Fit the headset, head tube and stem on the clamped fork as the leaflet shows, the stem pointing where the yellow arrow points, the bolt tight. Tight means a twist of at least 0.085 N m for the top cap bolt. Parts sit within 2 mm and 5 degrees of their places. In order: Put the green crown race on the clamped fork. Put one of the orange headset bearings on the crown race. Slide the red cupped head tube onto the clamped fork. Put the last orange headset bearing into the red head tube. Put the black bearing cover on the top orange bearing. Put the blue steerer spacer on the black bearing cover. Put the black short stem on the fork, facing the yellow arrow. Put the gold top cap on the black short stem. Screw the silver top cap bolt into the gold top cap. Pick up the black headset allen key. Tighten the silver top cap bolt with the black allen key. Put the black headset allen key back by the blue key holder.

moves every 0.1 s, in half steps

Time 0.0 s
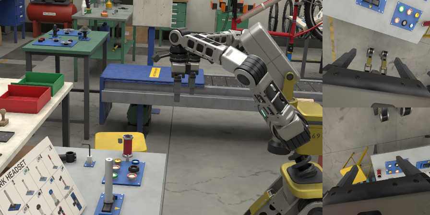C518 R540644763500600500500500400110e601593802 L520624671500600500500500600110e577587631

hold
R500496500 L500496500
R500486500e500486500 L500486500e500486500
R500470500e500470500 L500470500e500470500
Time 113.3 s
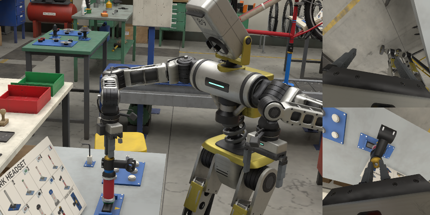C518 R463675648500600500561500421018e459624720 L583655573500600500435500576110e652615587

R500500500500386500500
R500498500500386500500
R500500500502388501500
R500500500502388501500
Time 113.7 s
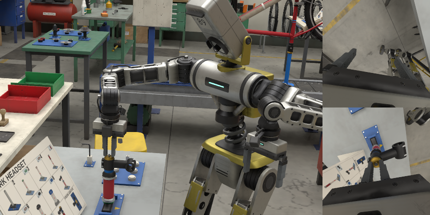C518 R463675648500600500600500492018e459623720 L583655573500600500435500576110e652615587

R500500500500386500500
R500500500500386500500e499492502
R500500500500388500500
R500500500500388500500
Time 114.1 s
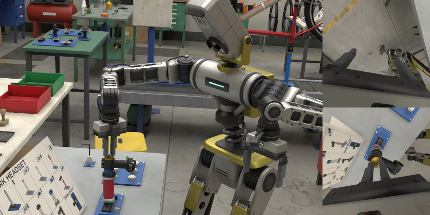C518 R463675648500600500573500568018e459621720 L583655573500600500435500576110e652615587

R500500500501386498500
R500500500500386500500e499492497
R500500500500386500500
R500500500500388500500
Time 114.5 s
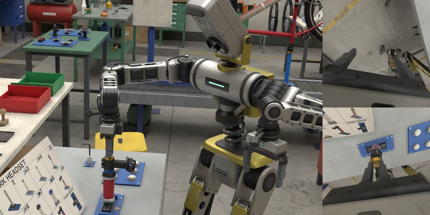C518 R463675648500600500498500600018e459620720 L583655573500600500435500576110e652615587

R500500500500388500500
R500500500500386500500e499492502
R500500500500386500500
R498500499500388500500
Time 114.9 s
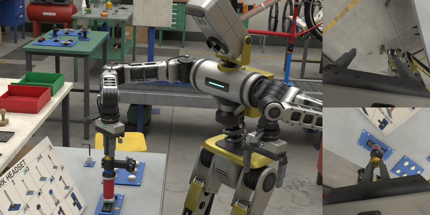C518 R463675648500600500425500566018e458619720 L583655574500600500435500576110e652615587

R500500500500388500500
R500500500500394500482
R500500500500432500500e499490502
hold
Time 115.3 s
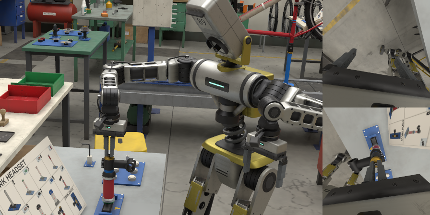C518 R462675648500600500401500511009e458619720 L583655574500600500435500576110e652615587

hold
hold
hold
R500500500500546500500
R500500500500592500500
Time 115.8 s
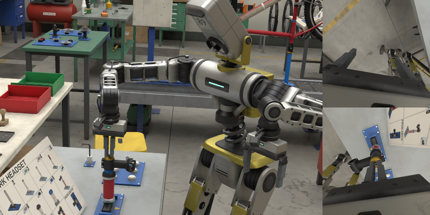C518 R462675648500600500403500524009e458618720 L583655573500600500435500576110e652615587

R500500500500612500500
R500500500500612500500
R500500500500612500500
R500500500500612500500e500502500
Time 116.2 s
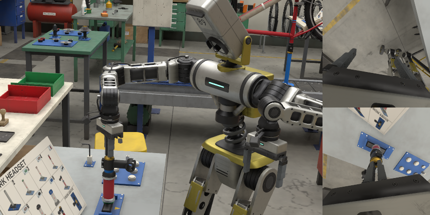C518 R462675648500600500451500587009e459620720 L583655573500600500435500576110e652615587

R500500500500614500500
R500500500499614502500
R500500500499614502500e500500500
R500500500500612500500
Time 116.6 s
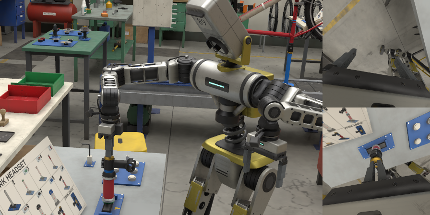C518 R462675648500600500532500595009e459621720 L583655573500600500435500576110e652615587

R500500500500612500500
R500500500500614500500
R500500500500614500500
R500500500500612500500e500500500
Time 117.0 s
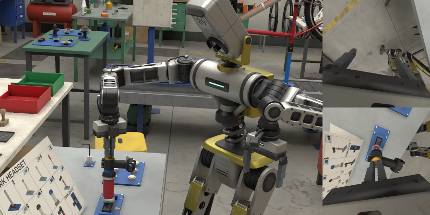C518 R462675648500600500592500540009e459622720 L583655573500600500435500576110e652615587

R500500500500612500500
R500500500500614500500
R500500500500614500500
R500500500500614500500e500502500
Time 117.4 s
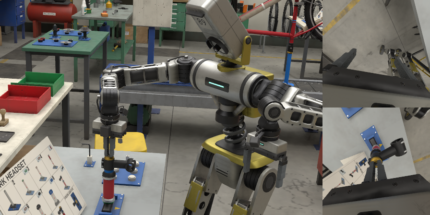C518 R462675648500600500591500459009e459623720 L583655573500600500435500576110e652615587

R500500500500612500500
R500500500500612500500
R500500500499614502500
R500500500500614500500
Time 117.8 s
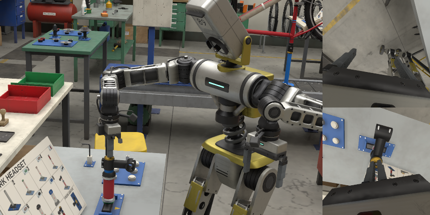C518 R462675648500600500531500405009e459624720 L583655573500600500435500576110e652615587

R500500500500612500500e500500500
R500500500500612500500
R500498500500614500500
R500498500500614500500
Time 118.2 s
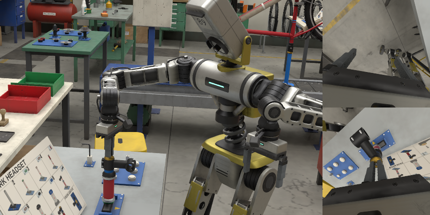C518 R462675648500600500451500413009e459626720 L583655573500600500435500576110e652615587

R500498500500612500500
R500498500500606500510
R500498500500568500509e500500500
hold
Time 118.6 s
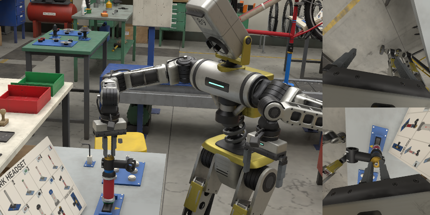C518 R462675648500600500406500465018e460627720 L583655574500600500435500576110e652615587

hold
R500502500500492500500
R500502500500454500500
R502502501500412500500
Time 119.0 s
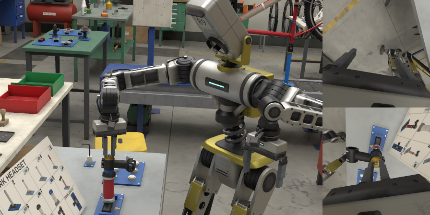C518 R462675648500600500411500454018e460627720 L583655573500600500435500576110e652615587

R500502500500392500500
R500500500500388500500e497488501
R500500500500386500500
R500500500500386500500
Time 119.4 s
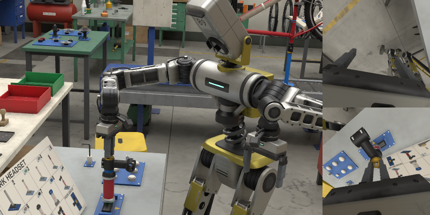C518 R462675648500600500472500404018e459625720 L583655573500600500435500576110e652615587

R500500500500386500500
R500500500500388500500
R500500500500388500500e498488499
R500500500500386500500
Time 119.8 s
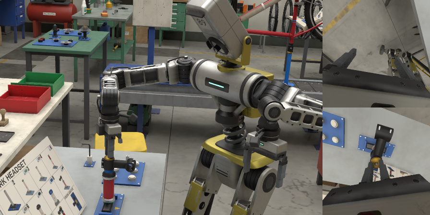C518 R462675648500600500552500415018e459624720 L583655573500600500435500576110e652615587

R500500500500386500500
R500500500500388500500
R500500500500388500500
R500500500500386500500e499492497
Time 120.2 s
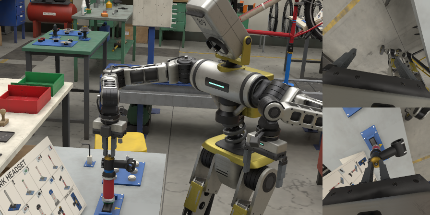C518 R462675648500600500598500481018e459623720 L583655573500600500435500576110e652615587

R500500500500386500500
R500500500500388500500
R500500500500388500500e499494497
R500500500500386500500
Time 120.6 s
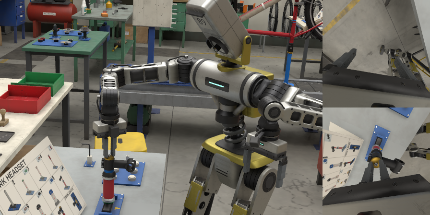C518 R462675648500600500580500560018e459622720 L583655574500600500435500576110e652615587

R500500500500386500500
R500500500500386500500e499494497
R500500500500388500500
R500500500500388500500
